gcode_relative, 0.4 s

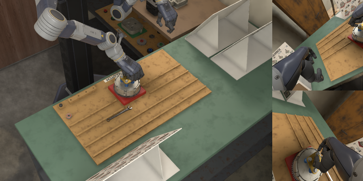R 461 -14 107, 3 1 -100, 84 54 3, 8, tips 17 31 107, 18 64 108, 7 44 74, -10 40 66, -21 39 60. L 362 258 202, 0 0 -100, -100 0 0, 24, tips 16 -20 106, 16 -74 108, 6 -44 74, -10 -40 66, -22 -39 59. Base. Camera 1306 -699 1303, -49 42 -76, 61 79 3

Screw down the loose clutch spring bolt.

T1 G91 G1 X0.3 Y2.0 Z0.1 A0.2 B-0.2 C37.2 S8.2
T2 G91 G1 X0.0 Y0.0 Z0.0 A0.0 B0.0 C0.0 S24.4
